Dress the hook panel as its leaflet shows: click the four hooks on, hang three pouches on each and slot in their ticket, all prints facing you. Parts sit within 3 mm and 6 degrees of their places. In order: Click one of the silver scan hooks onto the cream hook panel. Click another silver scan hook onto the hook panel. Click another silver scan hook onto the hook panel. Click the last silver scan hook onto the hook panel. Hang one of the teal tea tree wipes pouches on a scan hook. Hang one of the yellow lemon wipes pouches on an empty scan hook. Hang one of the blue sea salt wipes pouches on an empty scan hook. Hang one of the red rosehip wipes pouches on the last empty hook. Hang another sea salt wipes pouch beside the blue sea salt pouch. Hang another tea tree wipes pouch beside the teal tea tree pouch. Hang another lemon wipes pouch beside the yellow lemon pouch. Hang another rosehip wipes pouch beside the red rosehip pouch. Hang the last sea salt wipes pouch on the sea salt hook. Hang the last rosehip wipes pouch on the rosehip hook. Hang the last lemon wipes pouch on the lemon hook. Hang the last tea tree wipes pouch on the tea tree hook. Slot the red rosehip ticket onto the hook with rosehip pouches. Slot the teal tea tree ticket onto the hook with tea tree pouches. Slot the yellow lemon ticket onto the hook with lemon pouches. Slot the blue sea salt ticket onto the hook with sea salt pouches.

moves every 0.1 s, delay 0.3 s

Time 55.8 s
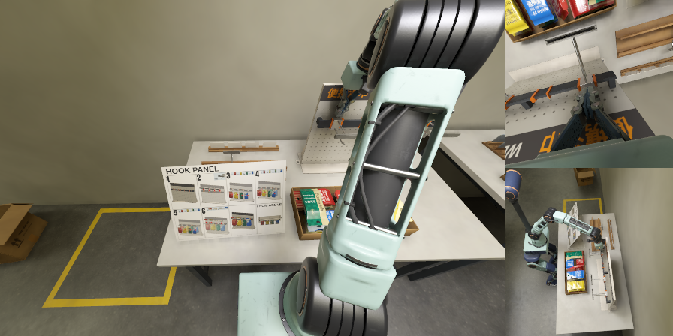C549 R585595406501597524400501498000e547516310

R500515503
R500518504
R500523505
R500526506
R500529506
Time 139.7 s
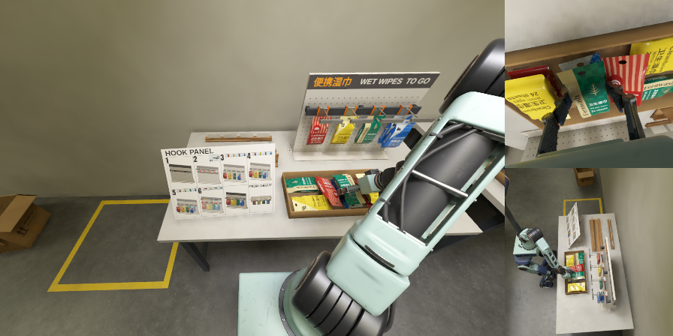C549 R607664361493591542401500485079e576525305

hold
hold
R500488500
R500475500500501501500
R500467501500505503500
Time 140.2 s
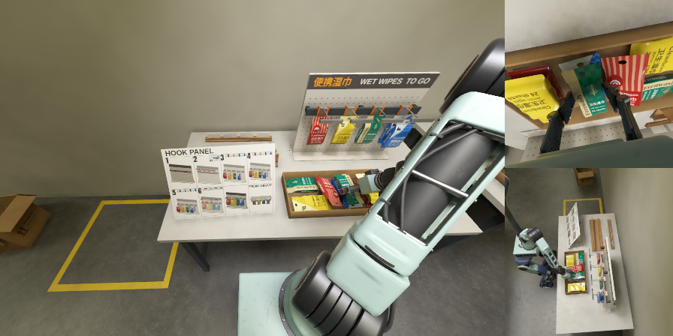C549 R607664361493591542401500485066e576525305

R502466501501510507500
R503471502503518513500
R505478502503526518500
R506482503503529521500
R505483503503530522500
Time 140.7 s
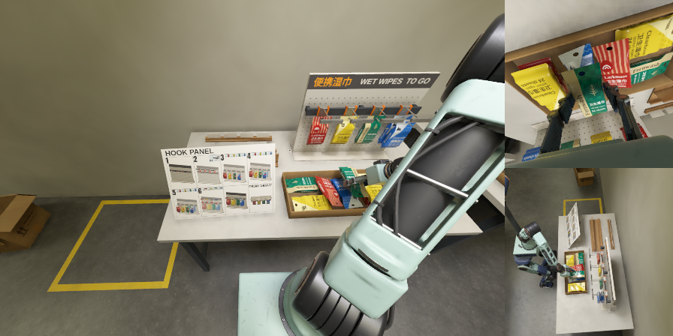C549 R608649361492590544400492497066e568518301

R506484503503529521500
R507484504503529522500
R508485504503529523500e503501499
R509486505502528523500
R509487507502527523500
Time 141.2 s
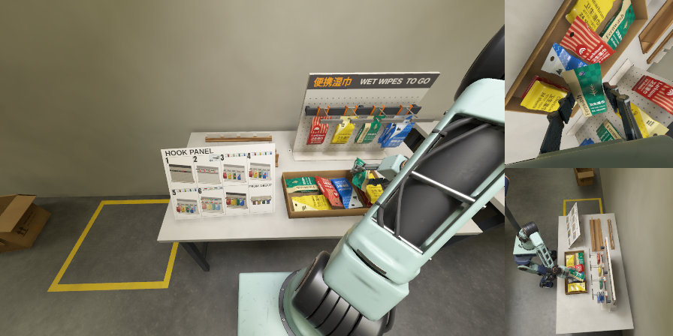C549 R610640363485582555424455546066e569517298

R510488507501527523500
R510489508501527524500
R511489509502527524500
R512490510502526524500
R513491512502525525500
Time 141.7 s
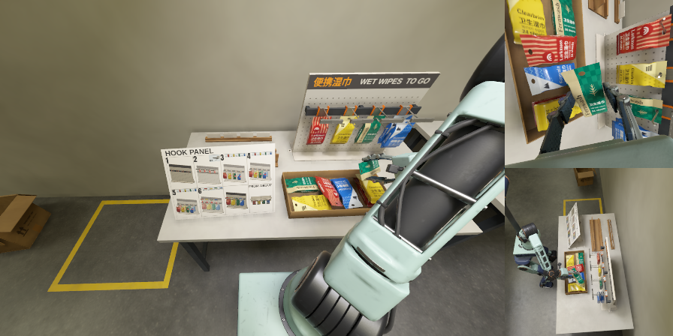C549 R615633366484574566476432570066e570517297

R513492514502525526500
R515492515501525526500
R515493515501525526500
R516494517502525527500
R517495519502524527500
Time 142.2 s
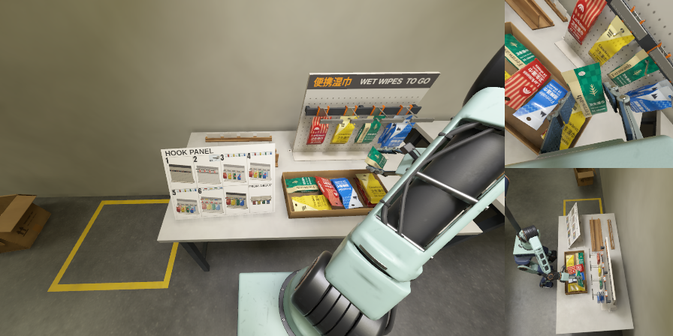C549 R622628372486564576544436562066e574520298

R517495520503524526500
R517497521503523526500
R517499521502520524500
R513500518502516519500
R508500514502511513500
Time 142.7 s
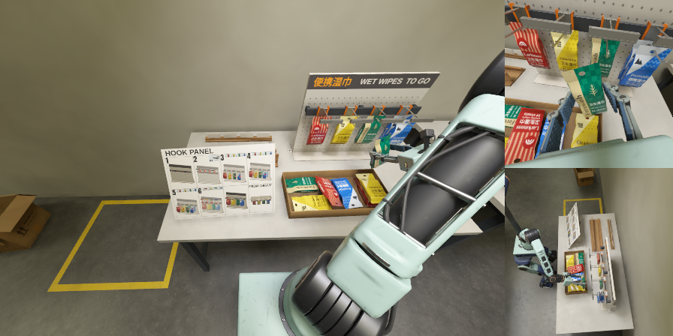C549 R631625383494555583594474524066e578524300

R504500507
R502500502500502501500
hold
hold
hold
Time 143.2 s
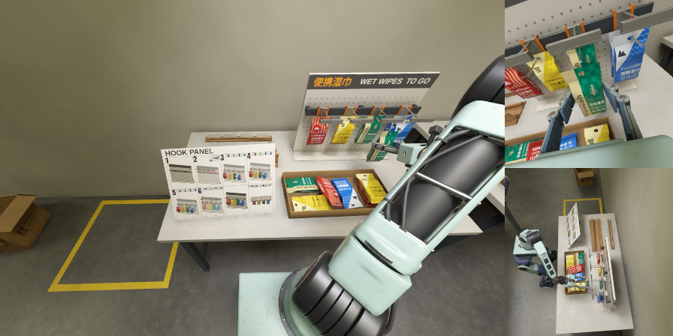C549 R637625390498552586600499503066e581528303

R500496507
R500493514500501499500
R500495516
R500499513
R500503510
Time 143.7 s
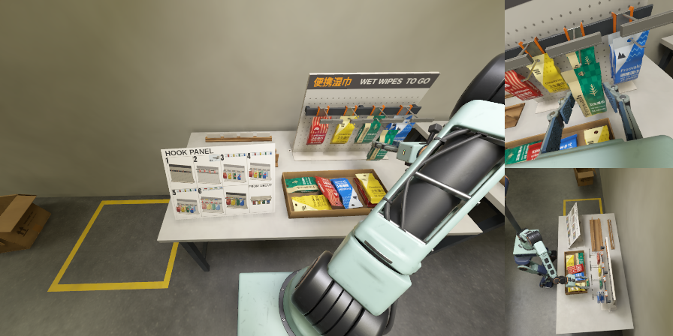C549 R637624393499552585600499502066e580528303

R500504509
R500504512
R499503517501500500500
R499501522504500500500
R500501524507500500500
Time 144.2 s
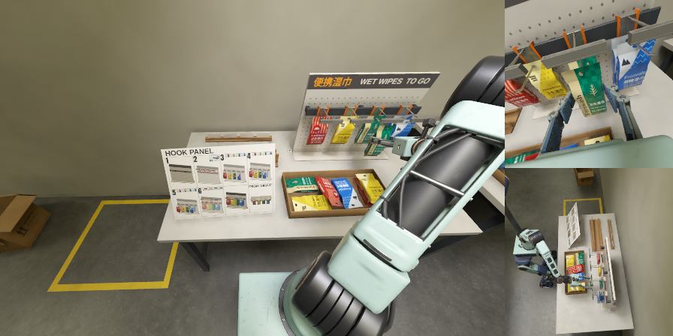C549 R637624399500552585600498502066e580529306

R500501522508500500500
R500502515506500500500
R500501507
hold
hold
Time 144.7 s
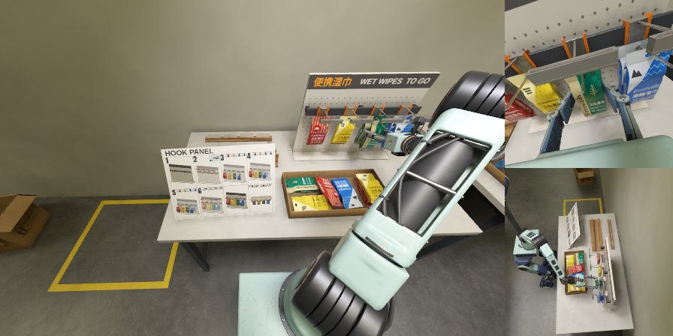C549 R637626410499545589600498502066e583536310

R500500500
hold
hold
hold
R500500500500500500521
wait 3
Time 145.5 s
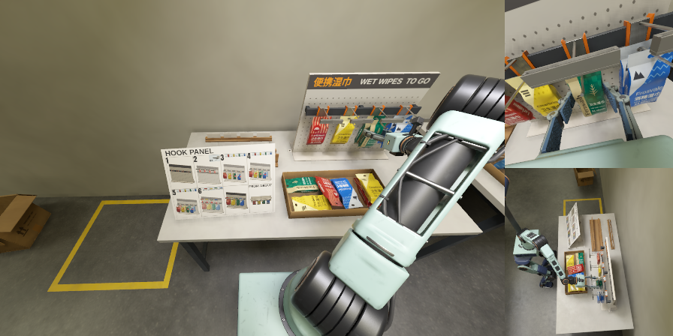C549 R637626412499542591600498502066e584537311

hold
hold
R500498494
R500493484
R501486472
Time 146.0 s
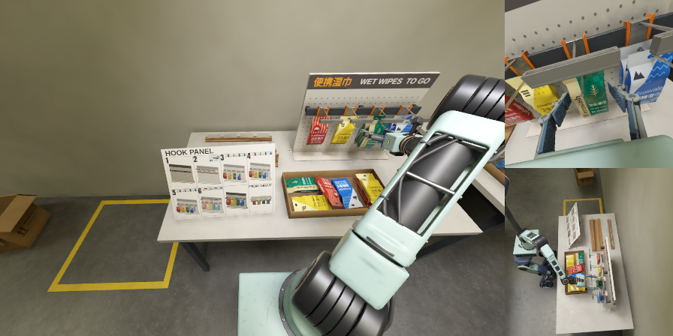C549 R637626412499542591600498502087e584537311

R500482463500500500500e492478483
R499488459493500500500
R495500459480498501500
R494512460469498501460
R495520461465498501460
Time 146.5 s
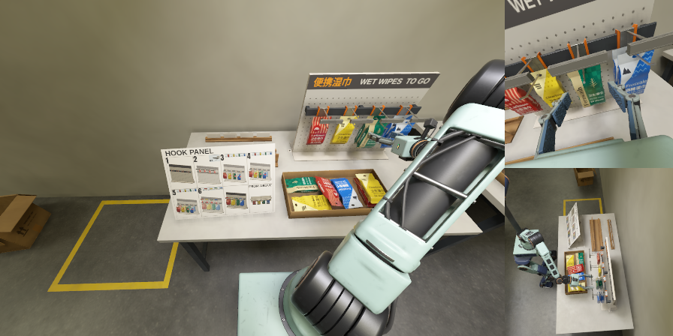C549 R637620398500544590600498501087e582531306

R496526465464498500460
R497534470463498499460e478516536
R497536478464499499461
R498534485465499498500
R499528491470499497500
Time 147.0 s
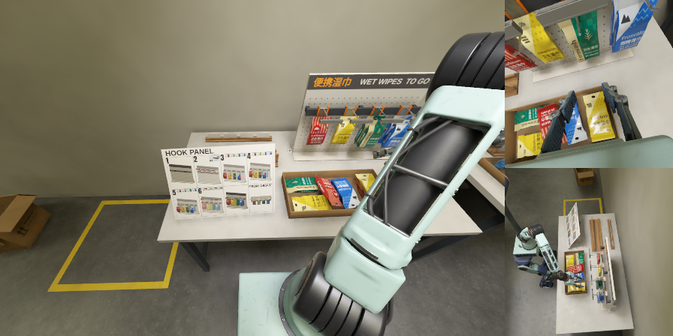C549 R634628379497582557600501504061e570523307

R499520496479500497500
R499512498487500498500
hold
hold
R500500500
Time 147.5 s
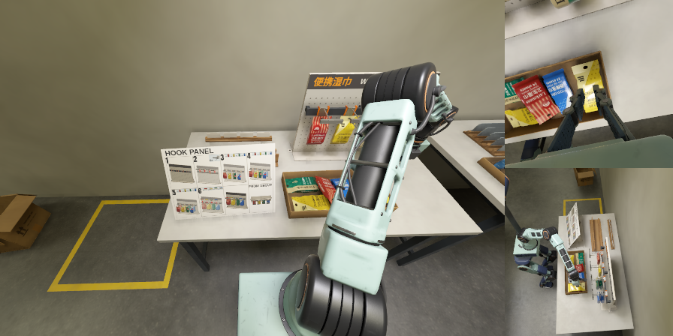C549 R633643371499600502600501505022e563539327

hold
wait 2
R501510497
R501521494
R501527493
R500527494
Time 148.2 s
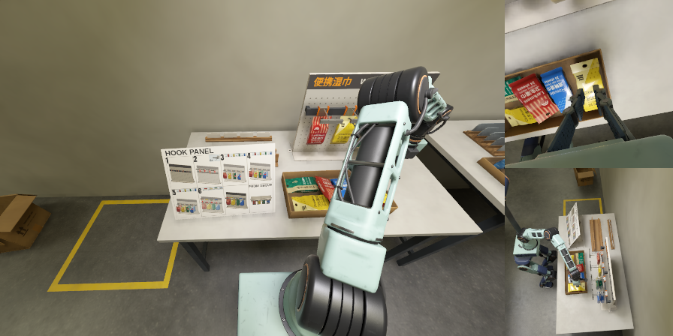C549 R633644371500600500600500505022e563542329

R500523496
R500516499
R494508500
R488504500
R486502500
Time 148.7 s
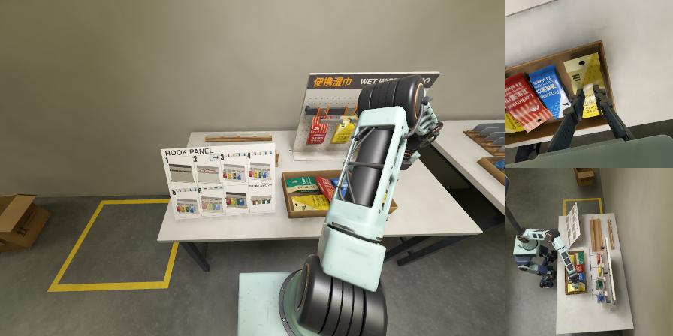C549 R633656368499600500600501505022e565546331

R488499499500500500540
R493489502500500500540
R499478505500500500540
R503474507500500500540
R503478508500501500540
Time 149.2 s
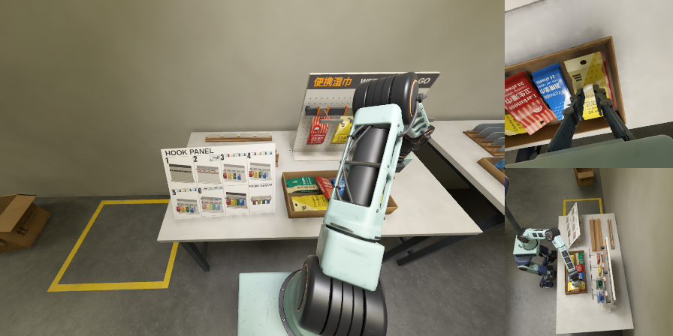C549 R629658368500600500600500505023e562544331

R502488506500500500534
R500497502
hold
hold
hold
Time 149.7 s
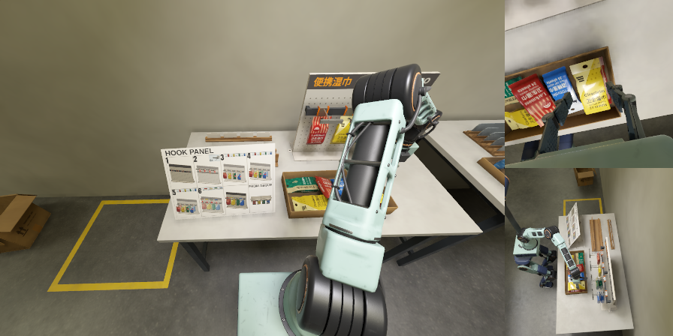C549 R629648371500600500600500504079e560541330

R501510498
R502521497
R502528498
R501527499
R500523500
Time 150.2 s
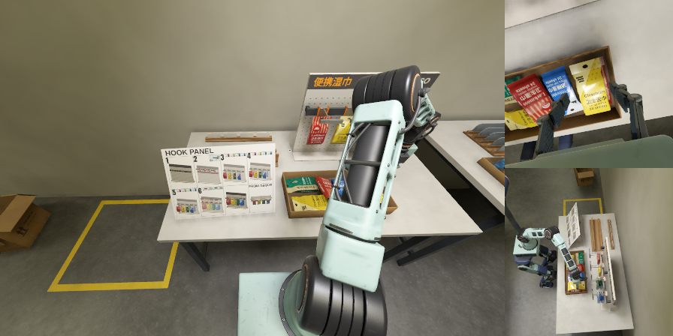C549 R629649371500600500600500505092e560542330

R499518500
R500510500
hold
hold
R500500500500500500473
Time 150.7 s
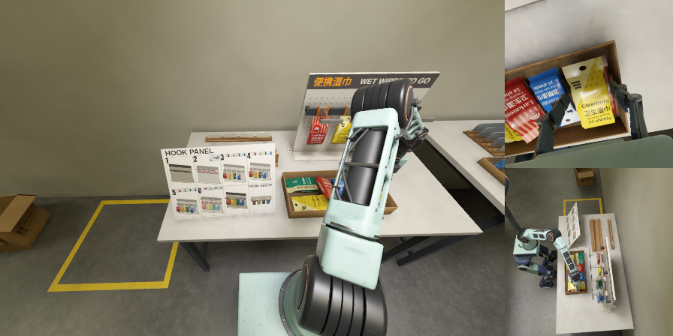C549 R629663370500600500600500505092e563548333

hold
hold
hold
hold
hold
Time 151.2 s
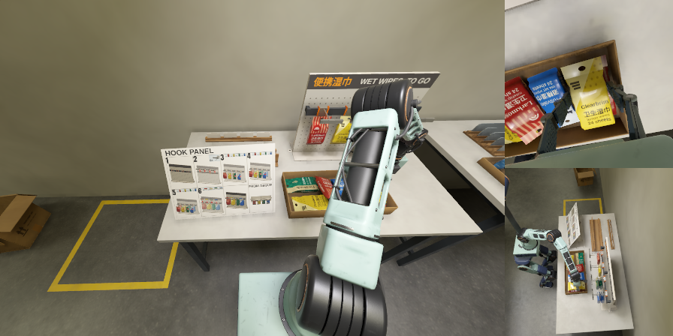C549 R629663370500600500600500505080e563548333

hold
hold
hold
hold
R500489500
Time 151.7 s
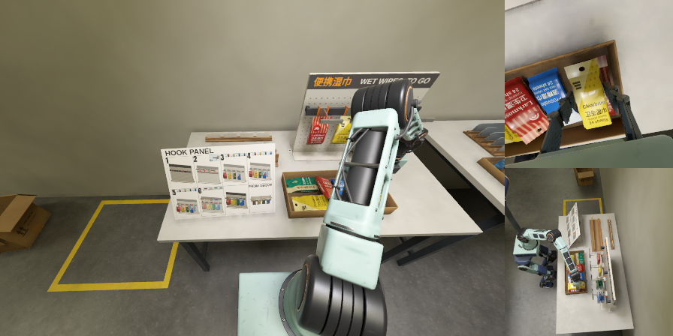C549 R629663370500600500600500505066e563548333

R500477500
R499467501503500500500
R499466501507500501500
R499468501517500502500
R497471501527500502500
R493467502532501503500
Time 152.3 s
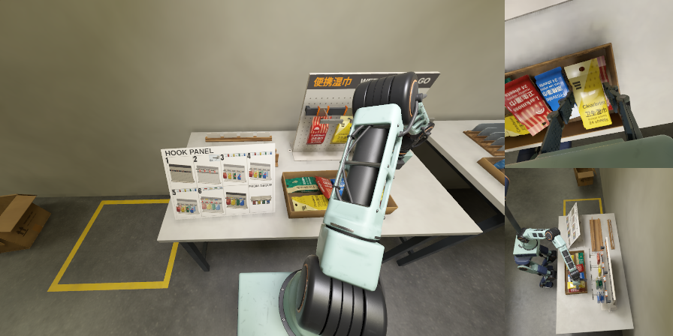C549 R629655370500600502600500505066e562543330

R488462505534501503500
R481461513534502502500e508470451
R475463522533502501500
R472470527531502500500
R476477527528501500500
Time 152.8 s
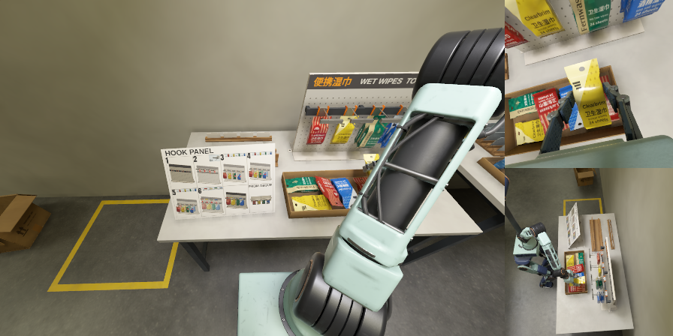C549 R626639372497590544600501505066e567521306

R482485524521501500500
R489492517514501500500
R494496509507500500500
hold
hold
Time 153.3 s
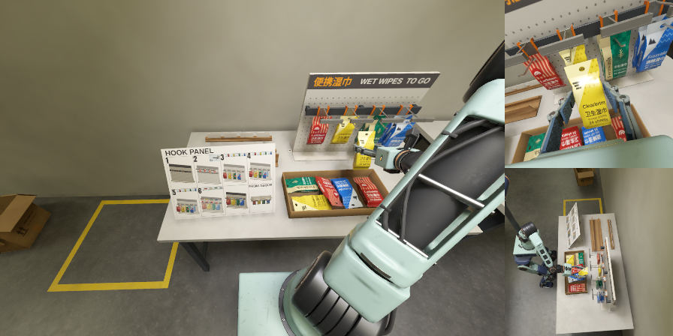C549 R613623384498552585600500502066e570516296

R499500500
hold
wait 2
R500501507
R500502513
R499504516
